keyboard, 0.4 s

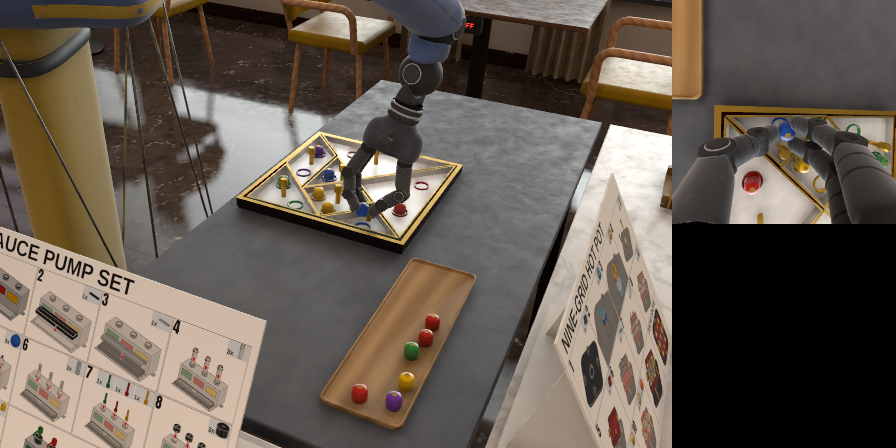R 76 669 1136, -31 94 -11, -86 -23 46, 11, tips 0 -17 177, 15 17 178, -15 16 178. Base. Camera 737, 1 53 85, 100 -2 0

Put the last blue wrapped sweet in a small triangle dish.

> f2 x11
